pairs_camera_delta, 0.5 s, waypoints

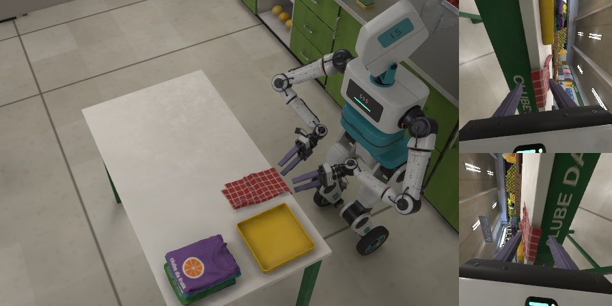R 246 71 2230, -71 66 -24, 22 54 81, 72. L 299 145 2172, -95 32 6, -23 -53 -82, 71. Base. Camera 2557, -1 -64 -77

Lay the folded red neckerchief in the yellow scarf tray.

R: position x=-18 y=+10 z=-5 rotation rx=-5.9 ry=-9.5 rz=+7.7 | L: position x=-19 y=+10 z=-6 rotation rx=-6.4 ry=-9.2 rz=+8.3 | base forward=+0 left=+0 turn_left=+0.0
